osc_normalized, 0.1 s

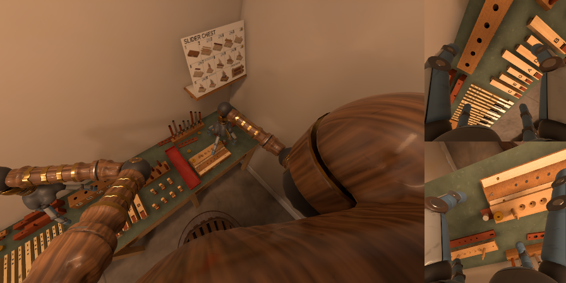R 596 -337 887, 0 0 -100, 77 64 0, 166, tips 0 -93 179, 145 0 159, 0 92 179, -146 0 157. L 536 541 980, 0 0 -100, 0 -100 0, 195, tips 0 110 179, 110 0 179, 0 -110 179, -110 0 179. Base. Head -25 56. Camera 101 -31 1715, 50 -24 -83, -42 -91 0

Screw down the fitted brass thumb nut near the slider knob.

[0.005, -0.014, 0.004, 0.000, -0.005, -0.119, -0.55, 0.000, 0.018, 0.000, 0.000, 0.000, 0.000, 0.000, -0.019, 0.000, 0.000, 0.000, 0.000, 0.000, 0.000, 0.000, 0.000, 0.000, 0.000, -1.00, 0.000, 0.000, 0.000, 0.000, 0.000, 0.000, 0.000, 0.000, 0.000, 0.000, 0.000, 0.000, 0.000, 0.000, 0.000, 0.000, 0.000]
